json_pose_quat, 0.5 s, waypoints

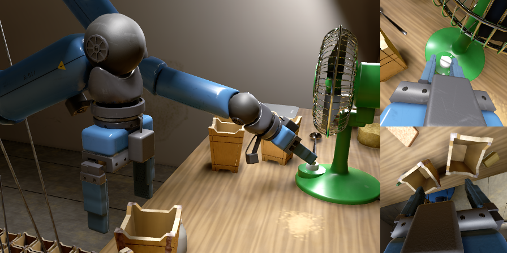R 608 -191 1060, 0 0 -100, 0 -100 0, 94. L 736 405 943, 59 54 -60, 67 -74 0, 35. Camera 933 -610 1356, -44 84 -32, 88 47 1
{"right": {"position": [0.608, -0.191, 1.060], "rotation": [0.000, -1.000, 0.000, 0.000], "gripper": 0.094}, "left": {"position": [0.736, 0.405, 0.943], "rotation": [0.162, -0.835, -0.324, -0.415], "gripper": 0.035}}

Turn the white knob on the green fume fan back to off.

{"right": {"position": [0.609, -0.191, 1.060]}, "left": {"position": [0.746, 0.412, 0.943]}}
